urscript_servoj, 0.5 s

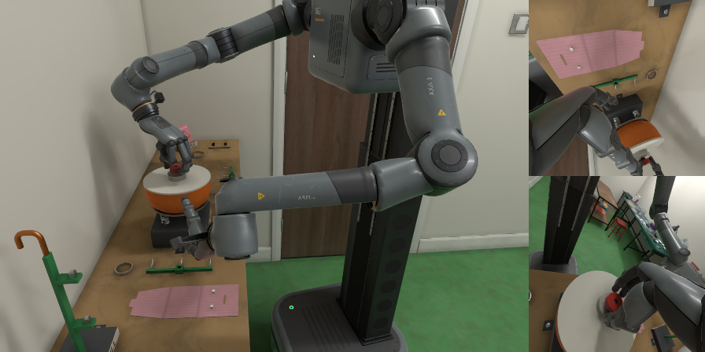R joints 63 29 -64 74 106 -82 -87, 529 0 210, 1 1 -100, -72 69 0, 41, tips 16 18 123, 26 75 125, 6 75 124, -13 40 67. L joints 1 43 -16 95 99 -59 106, 511 188 150, 31 -95 10, 2 11 99, 96, tips 17 13 122, 29 -106 123, 6 -107 124, -18 -107 121. Torso joints 802. Base. Camera 505 837 579, -22 -87 -44, -97 25 0
servoj([1.1059, 0.5100, -1.1142, 1.2882, 1.8563, -1.4323, -1.5123]) # right
rq_move(147) # right
set_thumb([0.016, 0.018, 0.123]) # right
set_index([0.026, 0.075, 0.125]) # right
set_middle([0.006, 0.075, 0.124]) # right
set_ring([-0.013, 0.040, 0.067]) # right
servoj([0.0173, 0.7567, -0.2872, 1.6608, 1.7277, -1.0374, 1.8416]) # left
rq_move(0) # left
set_thumb([0.017, 0.013, 0.122]) # left
set_index([0.029, -0.106, 0.123]) # left
set_middle([0.006, -0.107, 0.124]) # left
set_ring([-0.018, -0.107, 0.121]) # left
set_torso([0.802])
set_base([0.000, 0.000, 0.0000])

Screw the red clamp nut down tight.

servoj([1.1337, 0.4557, -1.1197, 1.2129, 1.8609, -1.5155, -1.6089]) # right
rq_move(157) # right
set_thumb([0.016, 0.021, 0.123]) # right
set_index([0.026, 0.072, 0.125]) # right
set_middle([0.006, 0.073, 0.124]) # right
set_ring([-0.013, 0.041, 0.066]) # right
servoj([0.0187, 0.7559, -0.2860, 1.6563, 1.7307, -1.0403, 1.8376]) # left
set_thumb([0.018, 0.014, 0.121]) # left
set_index([0.029, -0.106, 0.124]) # left
set_base([0.000, 0.000, 0.0005])
